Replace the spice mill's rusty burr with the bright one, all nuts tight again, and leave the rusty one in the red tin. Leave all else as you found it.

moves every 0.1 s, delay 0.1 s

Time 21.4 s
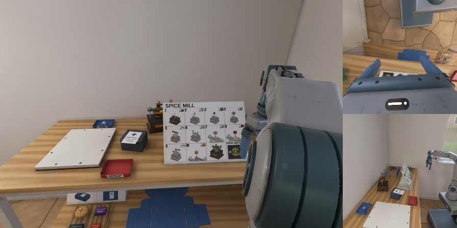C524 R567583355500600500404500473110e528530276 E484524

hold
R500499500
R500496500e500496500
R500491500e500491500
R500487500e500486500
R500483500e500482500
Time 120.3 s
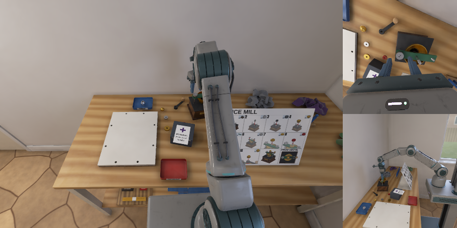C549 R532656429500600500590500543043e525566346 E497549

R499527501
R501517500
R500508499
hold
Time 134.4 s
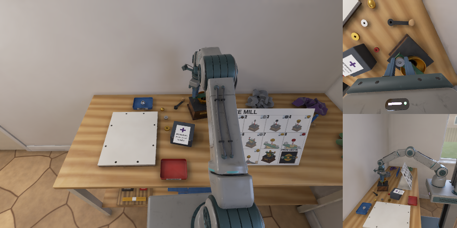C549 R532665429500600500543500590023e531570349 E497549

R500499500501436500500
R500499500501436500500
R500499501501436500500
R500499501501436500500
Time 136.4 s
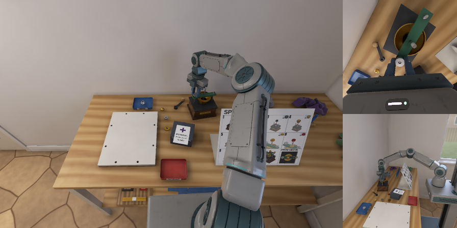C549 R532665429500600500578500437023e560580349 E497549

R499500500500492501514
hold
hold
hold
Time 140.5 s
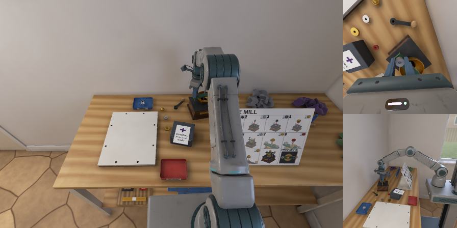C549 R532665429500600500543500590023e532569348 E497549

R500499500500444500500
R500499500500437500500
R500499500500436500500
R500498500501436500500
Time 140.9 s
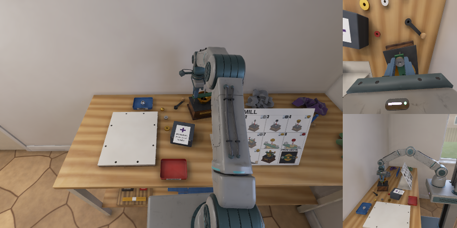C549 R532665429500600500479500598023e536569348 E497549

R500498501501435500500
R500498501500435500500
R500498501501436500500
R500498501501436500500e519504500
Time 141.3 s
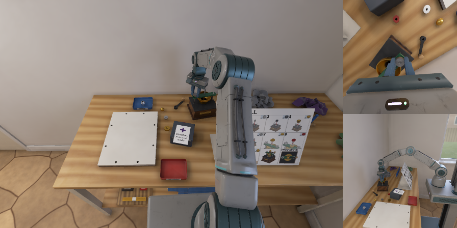C549 R532665429500600500410500544023e542570349 E497549

R500498501501436500500
R499497501501436500500
R499497501501436500500
R499497501500436500500
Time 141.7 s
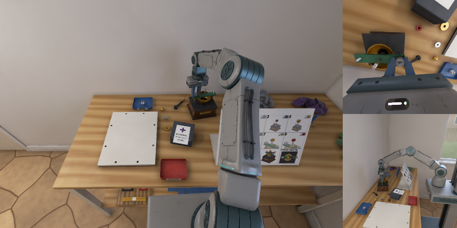C549 R532665429500600500410500457023e549572348 E497549

R499497501501435500500
R499497501501435501500
R499497501500436501500
R499496501501436500500e515508500
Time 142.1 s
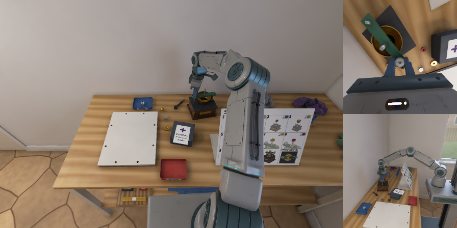C549 R532665429500600500478500403023e554575349 E497549

R499496500501436500500
R499496500500436501500
R499496500500436500500
R499496500500435500500
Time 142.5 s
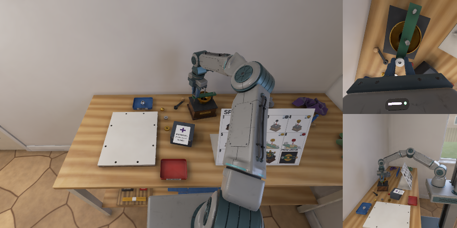C549 R532665429500600500562500421023e559579349 E497549

R499498499500449500500
R500501500500473501500
R500501500
hold
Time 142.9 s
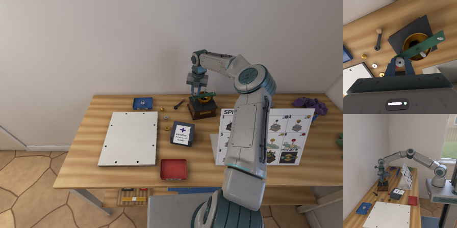C549 R532664429500600500598500478023e562581349 E497549

hold
hold
R500490499
R498482498500503499500
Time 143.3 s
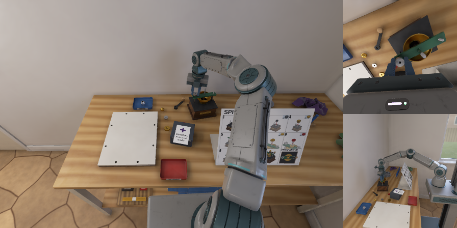C549 R532664429499600500598501479023e562581349 E497549

R490482493500521500500e496486495
R481492486500540500500e493484495
R476508483500551500500
R475520482499553500500
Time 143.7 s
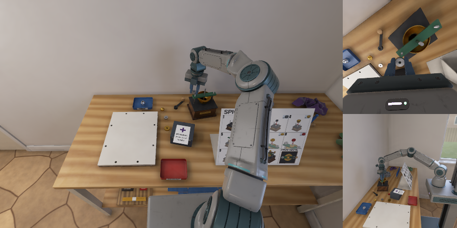C549 R528659426500600500588500453023e561576347 E497549

R476529482499554500500
R477531483500554500500
R477531483500554500500
R477531484500555500500
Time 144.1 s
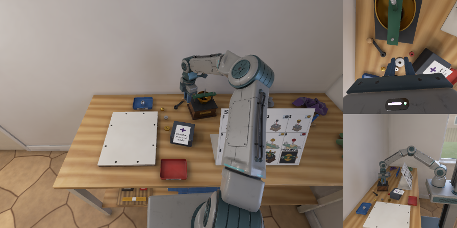C549 R518669419500600500533500406023e553572347 E497549

R477532485500555500500
R478532484500554500500
R478532484500554501500e474503505
R479532484500554501500e473505505
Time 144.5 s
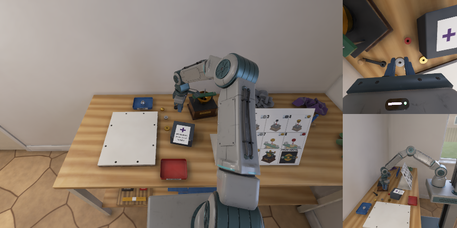C549 R509682413500600500459500409023e542571349 E497549

R481532486500552500500e471507505
R484529488500546500500
R490519493500529500500
R496508497500512500500
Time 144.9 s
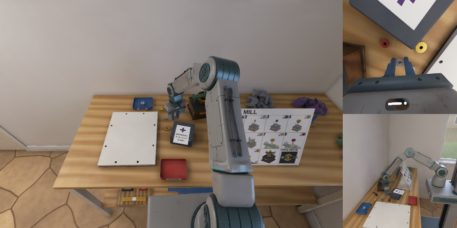C549 R502695407500600500409500458023e531574351 E497549

R500500500
hold
hold
R500506500
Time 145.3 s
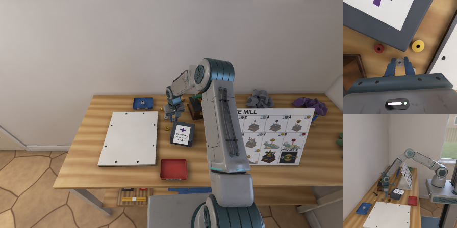C549 R501697406500600500405500468023e529575351 E497549

R500512500
R500513500
R500509500
hold
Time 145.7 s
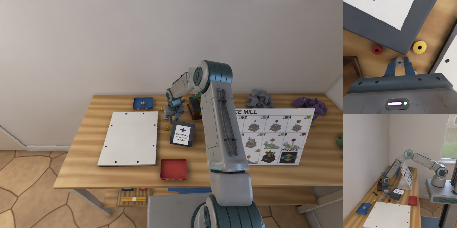C549 R501701406500600500405500468023e529577352 E497549

hold
R501501499500501500500
hold
hold
R500500500
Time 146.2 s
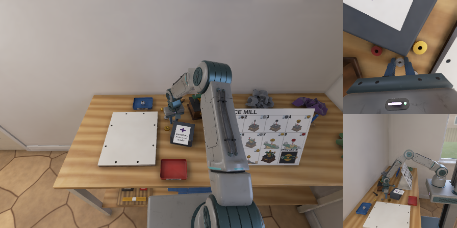C549 R501701406500600500405500469023e529577352 E497549

R500500500500500500521
hold
hold
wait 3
R500491500
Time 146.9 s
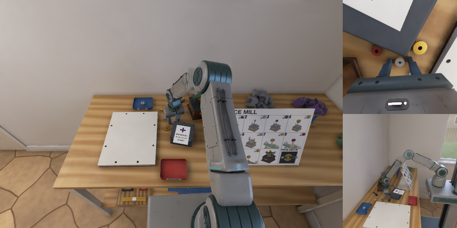C549 R501701406500600500405500469044e528577352 E497549

R501480500500497500500
R503459501500486500500
R507444503500473500500
R514435507500465500500
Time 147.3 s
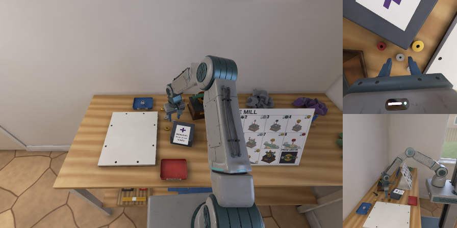C549 R501690407500600500410500457044e530572350 E497549

R522437511500463500500
R532443518500464500500
R540450522499464500500
R547458527499464500500
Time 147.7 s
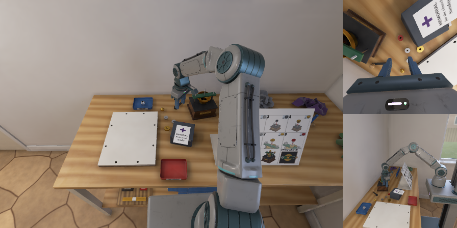C549 R511666412500600501442500419044e542561343 E497549

R551465529500463500500
R555473531500463500500
R556479531500464499500
R551490529500467499500
